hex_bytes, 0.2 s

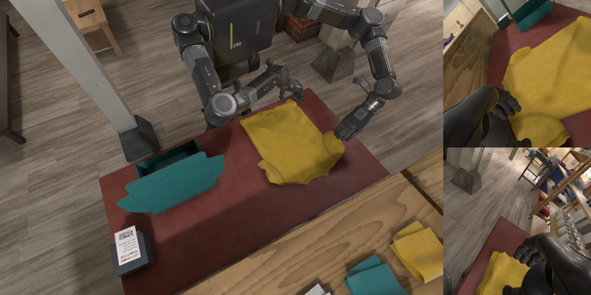R 281 842 731, 0 100 0, 94 0 34, 47, tips 15 16 124, 21 78 125, 4 78 125, -13 78 121, -28 80 109. L 477 827 523, -1 100 0, 79 0 61, 47, tips 15 -16 124, 21 -78 125, 4 -78 125, -12 -78 122, -28 -80 109. Base. Camera 932, -4 88 48, 100 5 0

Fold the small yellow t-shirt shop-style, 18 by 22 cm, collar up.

86096C8678158117BA8218008008008008008008008008008008008008008008007758608407F77E982C810800800800800800800800800800800800800800800800800800800
